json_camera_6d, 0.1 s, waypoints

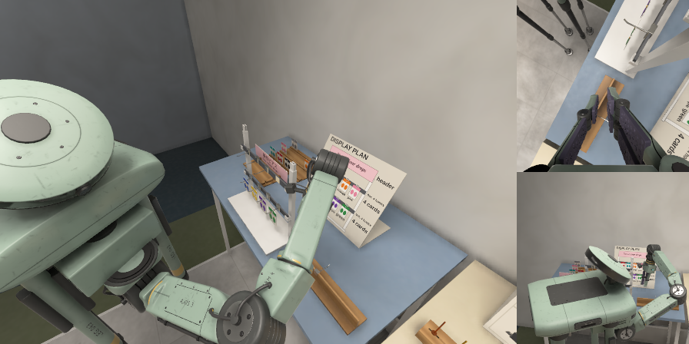R 131 171 703, -15 75 65, 53 -49 69, 14. Base. Camera 747, -7 -80 -60
{"arm": {"position": [0.131, 0.171, 0.703], "rotation": [-0.834, -0.445, 0.327, 0.532, -0.492, 0.689], "gripper": 0.014}, "base": [0.000, 0.000, 0.000]}

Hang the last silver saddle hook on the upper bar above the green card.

{"arm": {"position": [0.142, 0.177, 0.703], "rotation": [-0.908, -0.370, 0.195, 0.375, -0.513, 0.772], "gripper": 0.014}, "base": [0.000, 0.000, 0.000]}
